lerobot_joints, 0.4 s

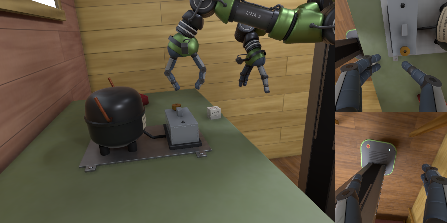R joints 2 -44 126 38 -94 72, 163 -157 910, 0 0 -100, 26 -97 0, 126, tips 0 -75 146, 12 74 147, -12 74 147. L joints -22 0 110 -7 -74 -169, 488 68 996, -5 1 -100, 98 -19 -5, 46, tips 0 32 145, 12 -31 147, -12 -31 147. Torso joints 772. Base. Camera 608 766 1154, -7 -94 -32, -99 10 -8
{"right_j1.pos": 2.1, "right_j2.pos": -44.4, "right_j3.pos": 126.3, "right_j4.pos": 38.0, "right_j5.pos": -94.3, "right_j6.pos": 71.6, "right_grip.pos": 100, "right_thumb_x.pos": 0.0, "right_thumb_y.pos": -74.8, "right_thumb_z.pos": 145.6, "right_index_x.pos": 11.5, "right_index_y.pos": 73.6, "right_index_z.pos": 146.7, "right_middle_x.pos": -11.5, "right_middle_y.pos": 73.6, "right_middle_z.pos": 146.7, "left_j1.pos": -22.1, "left_j2.pos": 0.3, "left_j3.pos": 110.3, "left_j4.pos": -6.9, "left_j5.pos": -74.1, "left_j6.pos": -169.3, "left_grip.pos": 36, "left_thumb_x.pos": 0.0, "left_thumb_y.pos": 31.7, "left_thumb_z.pos": 145.5, "left_index_x.pos": 11.5, "left_index_y.pos": -30.9, "left_index_z.pos": 146.6, "left_middle_x.pos": -11.5, "left_middle_y.pos": -30.9, "left_middle_z.pos": 146.6, "t1.pos": 772.3, "forward.pos": 0.0, "left.pos": 0.0, "turn_left.pos": 0.0}

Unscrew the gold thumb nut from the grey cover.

{"right_j1.pos": 2.2, "right_j2.pos": -45.3, "right_j3.pos": 126.7, "right_j4.pos": 38.0, "right_j5.pos": -93.9, "right_j6.pos": 71.1, "right_grip.pos": 100, "right_thumb_x.pos": 0.0, "right_thumb_y.pos": -74.8, "right_thumb_z.pos": 145.6, "right_index_x.pos": 11.5, "right_index_y.pos": 73.6, "right_index_z.pos": 146.8, "right_middle_x.pos": -11.5, "right_middle_y.pos": 73.6, "right_middle_z.pos": 146.7, "left_j1.pos": -22.4, "left_j2.pos": -0.3, "left_j3.pos": 111.3, "left_j4.pos": -7.1, "left_j5.pos": -74.3, "left_j6.pos": -169.1, "left_grip.pos": 36, "left_thumb_x.pos": 0.0, "left_thumb_y.pos": 31.8, "left_thumb_z.pos": 145.1, "left_index_x.pos": 11.5, "left_index_y.pos": -31.0, "left_index_z.pos": 147.5, "left_middle_x.pos": -11.5, "left_middle_y.pos": -31.0, "left_middle_z.pos": 147.5, "t1.pos": 772.4, "forward.pos": 55.1, "left.pos": -7.1, "turn_left.pos": 0.8}
